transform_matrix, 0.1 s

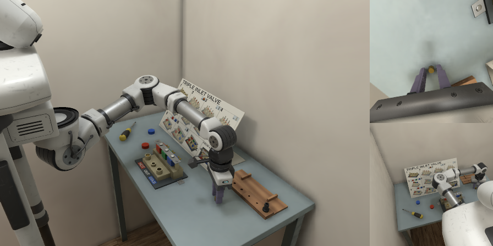R 649 -236 21, 0 0 -100, 33 94 0, 27. Base. Camera 208 -750 646, 46 75 -47, 86 -51 1
matrix: -0.942 0.334 0.004 0.649 0.334 0.942 0.004 -0.236 -0.002 0.005 -1.000 0.021; gripper: 0.027
base: 0.000 0.000 0.000

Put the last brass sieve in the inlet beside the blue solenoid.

matrix: -0.942 0.334 0.003 0.649 0.334 0.942 0.004 -0.236 -0.002 0.005 -1.000 0.021; gripper: 0.008
